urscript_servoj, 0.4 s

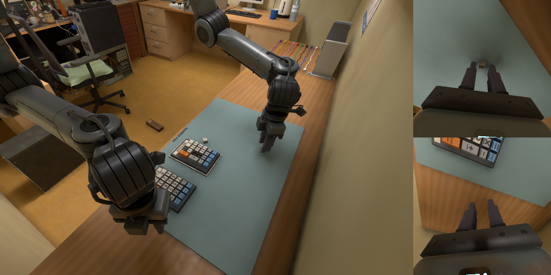R joints -14 2 -1 108 19 -95 43, 348 -270 100, 0 0 -100, 87 49 0, 28. L joints 18 7 -16 67 -57 -77 -77, 472 156 45, 0 1 -100, 55 -84 -1, 28. Torso joints 627. Base. Camera 526 -348 537, -35 61 -71, 85 52 2
servoj([-0.2414, 0.0270, -0.0193, 1.8866, 0.3325, -1.6499, 0.7473]) # right
rq_move(179) # right
servoj([0.3144, 0.1192, -0.2820, 1.1688, -0.9900, -1.3435, -1.3496]) # left
rq_move(178) # left
set_torso([0.627])
set_base([0.000, 0.000, 0.0000])

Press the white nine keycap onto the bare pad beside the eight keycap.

servoj([0.3251, 0.1460, -0.3554, 1.1221, -0.9179, -1.2720, -1.3690]) # left
set_base([0.000, 0.000, 0.0001])
